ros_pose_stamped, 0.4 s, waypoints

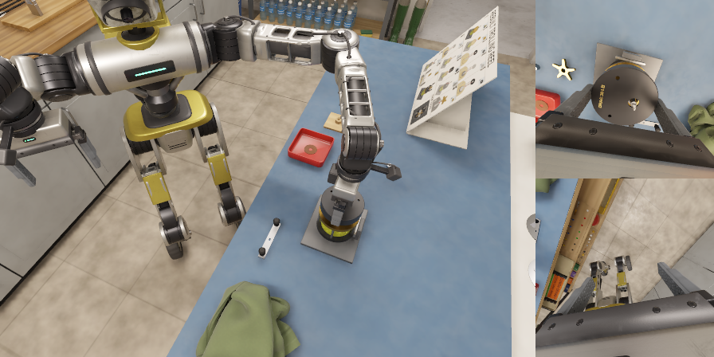R 344 -211 309, 0 0 -100, 0 -100 0, 110. L 520 339 126, 0 0 -100, 71 -71 0, 103. Base. Camera 862 25 793, -57 21 -79, 36 93 -2
right_pose: {position: {x: 0.3438, y: -0.2111, z: 0.3090}, orientation: {x: -1.000, y: 0.000, z: 0.000, w: 0.000}}
right_gripper: {position: 0.1100}
left_pose: {position: {x: 0.5199, y: 0.3391, z: 0.1263}, orientation: {x: -0.924, y: -0.383, z: 0.001, w: 0.001}}
left_gripper: {position: 0.1033}
base: {forward: 0.0000, left: 0.0000, turn_left: 0.000}

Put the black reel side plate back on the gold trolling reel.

right_pose: {position: {x: 0.3437, y: -0.2111, z: 0.3089}, orientation: {x: -1.000, y: 0.000, z: 0.000, w: 0.000}}
left_pose: {position: {x: 0.5200, y: 0.3390, z: 0.1183}, orientation: {x: -0.924, y: -0.383, z: 0.001, w: 0.001}}
left_gripper: {position: 0.0972}
base: {forward: 0.0001, left: 0.0000, turn_left: 0.000}
